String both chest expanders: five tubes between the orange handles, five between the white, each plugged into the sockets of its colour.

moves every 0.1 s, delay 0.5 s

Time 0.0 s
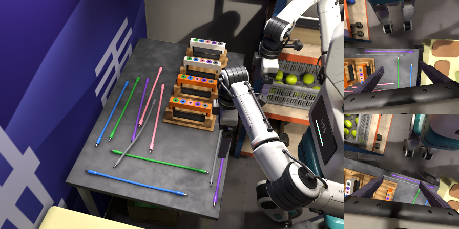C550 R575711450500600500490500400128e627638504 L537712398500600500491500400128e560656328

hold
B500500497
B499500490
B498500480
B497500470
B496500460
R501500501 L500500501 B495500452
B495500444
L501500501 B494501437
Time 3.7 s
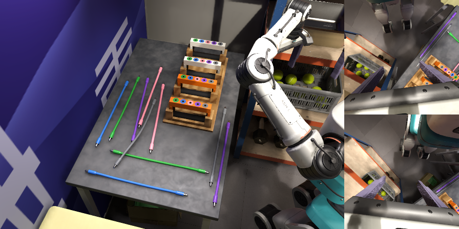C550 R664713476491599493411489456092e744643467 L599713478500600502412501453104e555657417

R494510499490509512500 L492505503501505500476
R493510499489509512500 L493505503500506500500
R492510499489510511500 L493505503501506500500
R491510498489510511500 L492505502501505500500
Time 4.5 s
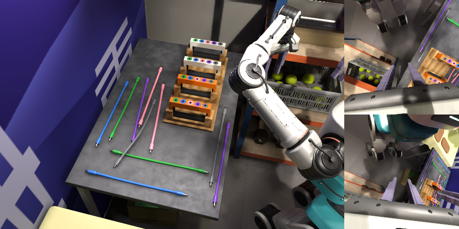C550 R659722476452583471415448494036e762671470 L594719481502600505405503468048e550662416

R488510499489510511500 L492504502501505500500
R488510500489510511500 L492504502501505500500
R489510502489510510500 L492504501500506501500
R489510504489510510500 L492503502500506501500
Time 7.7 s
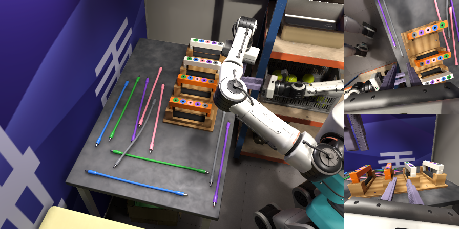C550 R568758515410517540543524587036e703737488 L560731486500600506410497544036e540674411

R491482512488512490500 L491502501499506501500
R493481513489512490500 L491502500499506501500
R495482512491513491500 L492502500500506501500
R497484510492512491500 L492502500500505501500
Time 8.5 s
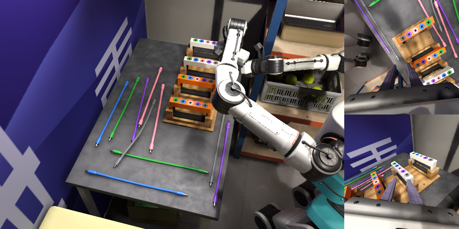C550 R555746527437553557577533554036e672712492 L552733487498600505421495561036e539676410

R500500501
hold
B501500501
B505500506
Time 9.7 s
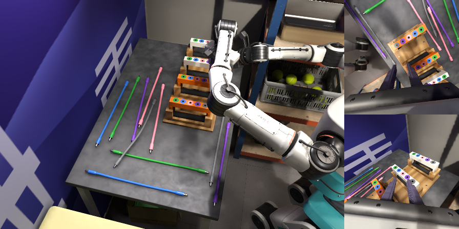C550 R539741528444562555581531550036e651706497 L538734485497600505419494559036e532676408

B559504577
B560504578
B559505577
B557504574
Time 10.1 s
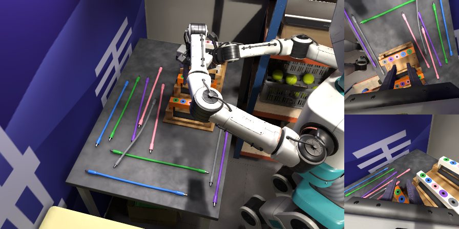C550 R495742518433562541569530566036e617706511 L504734476496600504408494540036e517676401

B554504570
B550503564
B544502557
R501499500 B537502549
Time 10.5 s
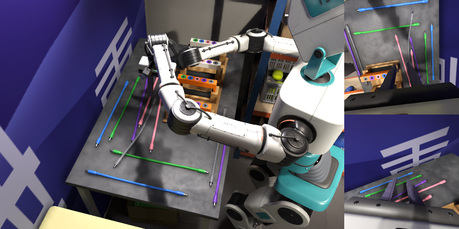C550 R457742500426562526554530579036e573706519 L474734461495600503402494520036e502676388

B529501539
B522501528
R501499501 L501500501 B513500517
R501499502 L501500502
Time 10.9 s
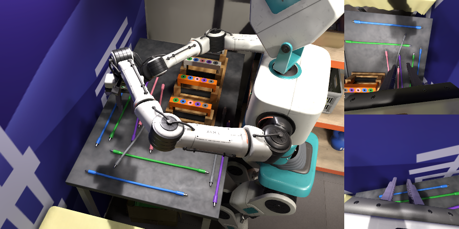C550 R425742476422562511537530588036e535706517 L449734441495600502400495500036e491676375

L501499502
R501499501
hold
hold
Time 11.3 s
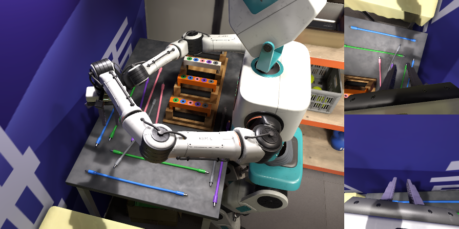C550 R412742463422562504529530591036e517706514 L439734430495600502401495491036e487676369

hold
R501500502 L500500501
R503504509500503498500 L498504503499502500500
R505508519499507496500 L497509506498504500500
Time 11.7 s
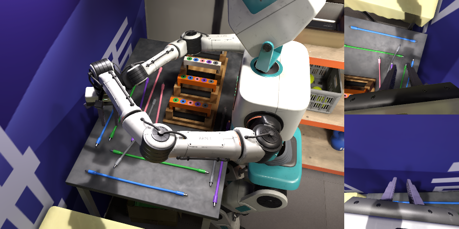C550 R413742463421562504529530591036e518706515 L440734431494600502401494491036e487676369

R509512531498512494500 L495514509497507500500
R512515539498514492500 L493517511496509500500
R514516542498515492500 L494519513496509500500
R516516543499516492500 L494519513496509500500
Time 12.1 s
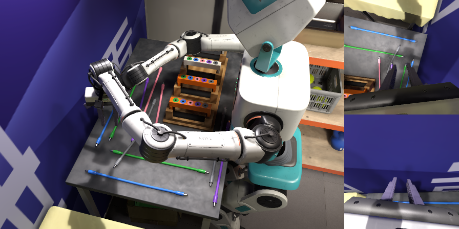C550 R413742465422563505530530590036e518706515 L439734432494600501400494492036e487676370

R517516543499517492500 L494519512496510500500
R517516543498517492500 L494518512496510500500
R519516544498516492500 L494518512496509501500
R520515543499516492500 L495518513496509501500
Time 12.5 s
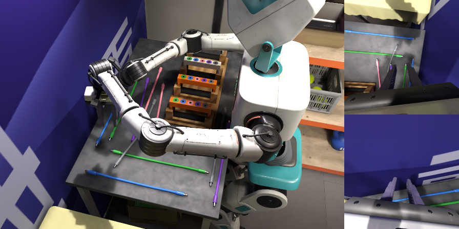C550 R418748481431570518550529581036e519707520 L437741436494600496400495504036e485679378

R521515542499516492500 L496518512496510500500
R522515541499516492500 L496518512496510500500
R523514541499516493500 L496518512495509501500
R524513541499517493500 L496518512495509501500
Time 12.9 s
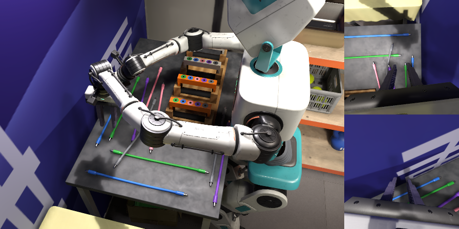C550 R426755499446578531572524565036e521709525 L434749441494599491402496519036e485684388

R525512540499517493500 L497517512496509501500
R526511538499516492500e505499510 L498517511496509501500
R527509535500515492500e505497510 L499516510496509501500
R526507532500515493500 L499515510497508501500
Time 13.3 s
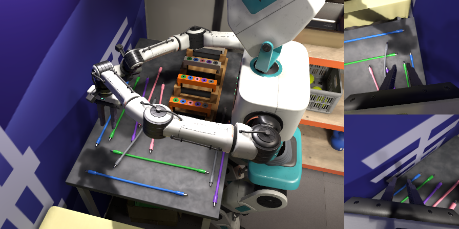C550 R436761518464584540588516546036e524710530 L433757447492599485406497533036e487688399

R521505523500512495500 L499511508498506501500
R515503515500508496500 L499508505498504500500
R508502507 L499503502499502500500
R502501503
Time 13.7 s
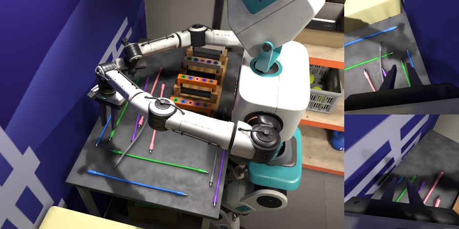C550 R447766534484588545597506523036e526710534 L432765452489597480411499546036e490693410

hold
hold
R500503498500503500500 L500504501500501500503
R500509496500506500500 L501510501500503500500
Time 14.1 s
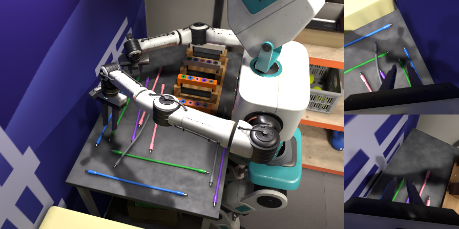C550 R454768542495588546599500510036e528711536 L432768454487597478415500552036e493696415

R500518495500507500500 L501519501500503500500
R500525497500505500500 L501525500500502500500
R501525498500503500500 L501524501
R501521500 L500520500
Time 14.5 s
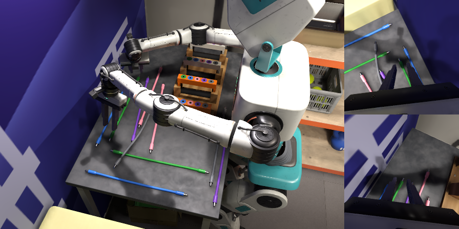C550 R454768542496588547600500508036e527711536 L431769454487597479415500553036e493696415

R500514500 L500514500
R500509500 L499509500
R500504499 L500505501
hold
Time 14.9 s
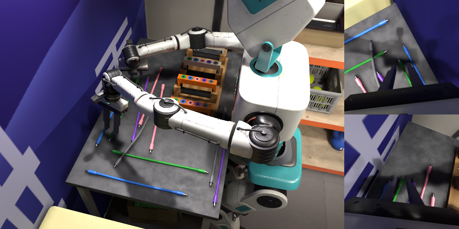C550 R454778540500588547600500500036e526715531 L432778454486597479417500555039e493701416

hold
R500500500500500500464
hold
hold
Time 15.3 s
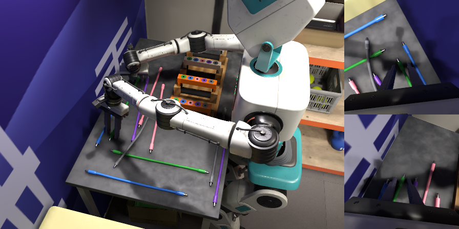C550 R454782540500588547600500500036e526717530 L432783454486597479417500555039e495704418

hold
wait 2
L500500500500500500461
hold
hold
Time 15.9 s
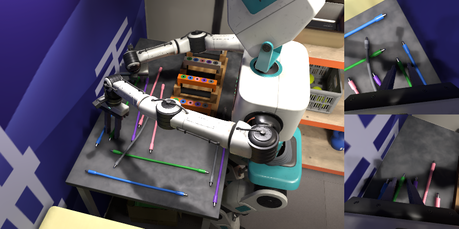C550 R454782540500588547600500500019e526717530 L432783454486597479417500555039e495704418

hold
hold
hold
hold
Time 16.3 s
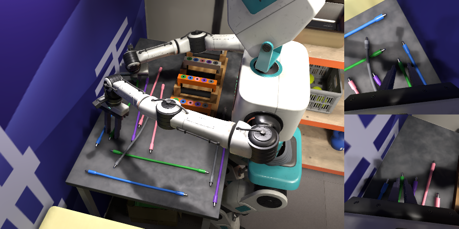C550 R454782540500588547600500500014e526717530 L432783454486597479417500555035e495704418

hold
R500492499498502502500 L501493501503497500500
R500484496495505505500 L502484502506494500500e486484477
R496479493492508508500 L501478501509491500500e484480472
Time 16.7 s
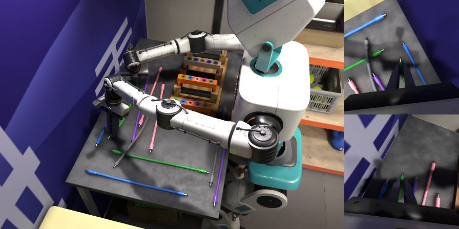C550 R454782540500588547600500500014e526717530 L432783454486597479417500555013e495704418

R491478491492509510500 L499476500511489500500
R485482487492510512500 L496478496513489501500
R480485484493510514500 L493481493513488503500
R477485480494510515500 L491483490513488504500
R477483479495511515500 L489484489513488504500
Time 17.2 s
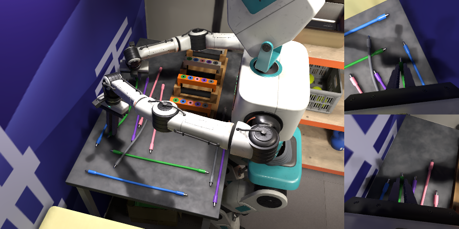C550 R454776538496591541600507493014e527715534 L432777455487598485412496548013e490699409

R477481477495512515500 L489485487514488505500
R478480475495512514500 L489486487514488506500
R480478474496512513500 L489485486513488506500
R481477473496512513500 L489486485513488505500
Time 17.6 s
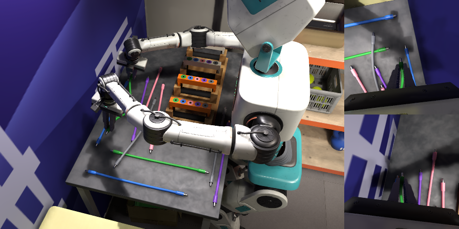C550 R446769532483593533594525477014e527714534 L429768452484599502406484530013e485693391

R482476473495513513500 L489486484513488506500
R484475473495513513500e490491484 L490486484514488506500
R485474472495513512500 L491486485514488506500
R486473470495512511500 L491485485513488506500
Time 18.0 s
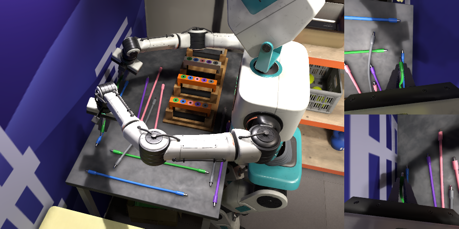C550 R436760521470590531581541458014e525713530 L425762446474595518404472508013e484692372

R488474470495512511500 L491485486513489506500
R490475471495512510500 L492486488513490506500e511499475
R492480477496510508500 L494489491510492505500e508499482
R495486485498506506500 L496491494507495503500
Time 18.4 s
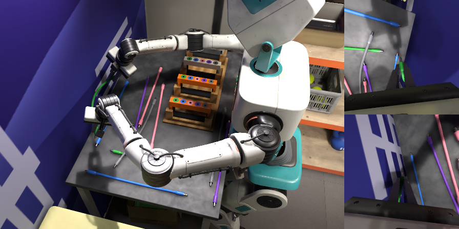C550 R429749509459586532562552441014e521710522 L420755440461587531408465483013e488692356

R498493493499503503500 L498496497503497501500
hold
R500500500
R500500500
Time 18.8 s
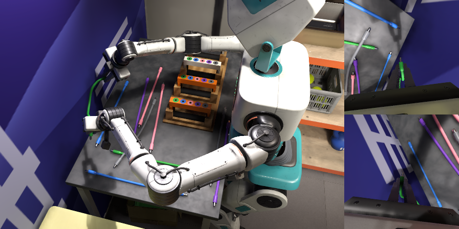C550 R424738496452581534541555427014e517706513 L417749434448576539416462462013e492692345

B499500499
B494500493
B486500481
B476501467
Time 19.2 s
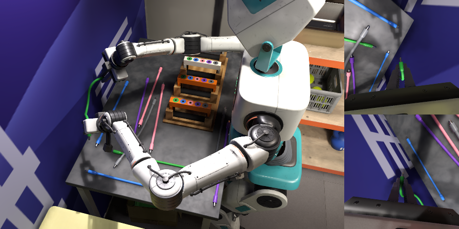C550 R424737495451580534539555426014e517705511 L416748434447575539417462460013e493693344

R502499501 L501498501 B467501455
R502499501 L501499501 B459502444
R501499501 L501499502 B453503436
R501499501 B449503430
B446503427
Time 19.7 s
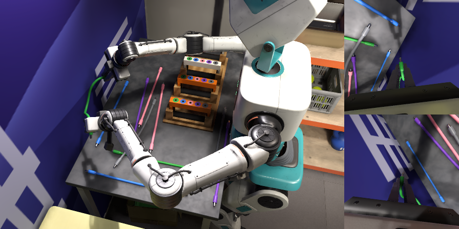C550 R430737500453580536536555425014e526705513 L420749439449575542415462463013e494693348

R501500500500501500500 B446504426
R500500500 B448504428
L500500499501501500500 B451504432
B456503439
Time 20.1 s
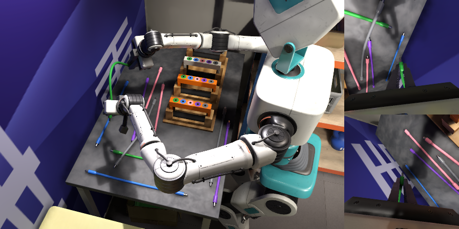C550 R462737522460580544523555420014e561705518 L441748463457575550410462479013e497693361

B463502449
R499500499 L499500500 B471501460
R498501499 L498501500500500500500 B480500473
B490500486
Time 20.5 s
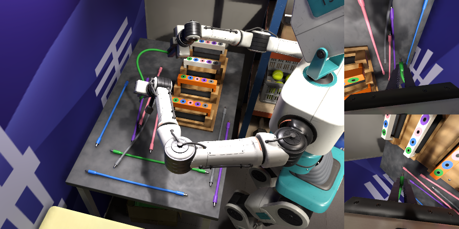C550 R511737541472580552501555416014e601705514 L477748489470575559407462502013e505693374

R498501499 L498501499
R498501500
hold
R501499500500499500500
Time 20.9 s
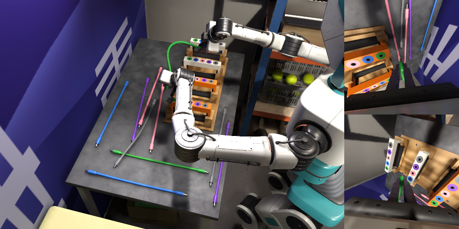C550 R536737545478580555491555417014e624705507 L496748498478575563408462513013e511693381

hold
hold
hold
hold
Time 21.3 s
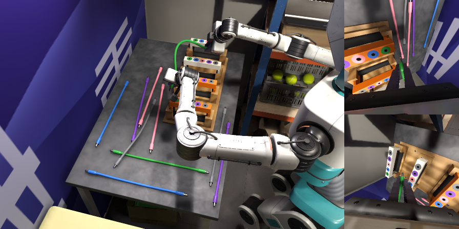C550 R538737546480580556490555417014e624705506 L498748499479575563409462514013e511693381

hold
hold
hold
hold
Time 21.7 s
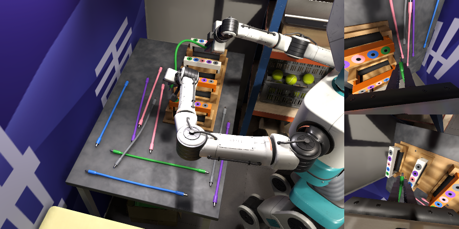C550 R539737546479580556491555417014e625705507 L498748499479575563409462514013e511693381

hold
hold
hold
hold
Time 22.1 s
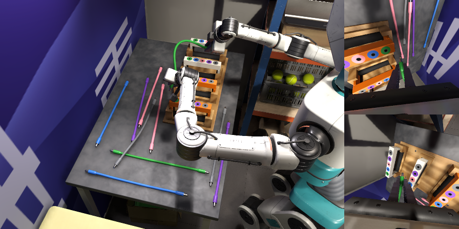C550 R539737546479580556491555417014e625705506 L498748499479575563409462514013e511693381

hold
R497500505500502504500 L500498507503498499500
R493501510500505508500 L499495515506496499500
R490502515499508512500 L499492523509494498500
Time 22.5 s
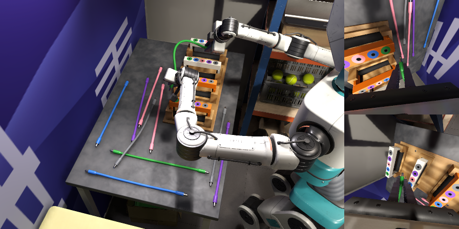C550 R539737546479580556491555417014e625705506 L498748499479575563409462514013e511693381

R488502518500510515500 L500490528512493498500
R487502520500511516500 L501489531513492497500
R487502520500510516500 L502489532513492497500
R488502519500510516500 L504490531513493497500
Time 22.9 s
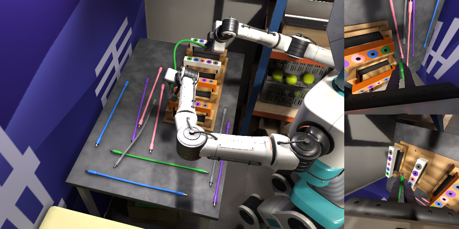C550 R537737548477579556485554417014e625706507 L498747502478572565408463510013e511694383

R490502520500510517500 L508491530513493497500
R491502520500510517500 L511493530512494496500
R493501521500510516500 L514495529512494495500
R494501521500510516500 L516497528512495495500
